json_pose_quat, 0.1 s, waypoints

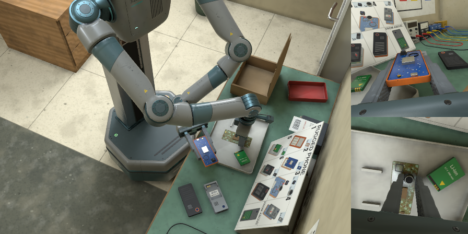R 651 35 21, 0 0 -100, 42 -91 0, 24. L 605 -137 63, 94 -34 -6, -34 -94 0, 57. Camera 1106 -685 1428, -44 35 -83, 67 74 -4
{"right": {"position": [0.651, 0.035, 0.021], "rotation": [0.001, -0.977, -0.213, 0.000], "gripper": 0.024}, "left": {"position": [0.605, -0.137, 0.063], "rotation": [0.118, 0.717, -0.124, 0.676], "gripper": 0.057}}

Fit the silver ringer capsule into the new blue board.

{"right": {"position": [0.651, 0.035, 0.036], "rotation": [0.001, -0.977, -0.212, 0.000], "gripper": 0.012}, "left": {"position": [0.605, -0.137, 0.064], "rotation": [0.117, 0.717, -0.123, 0.676], "gripper": 0.047}}
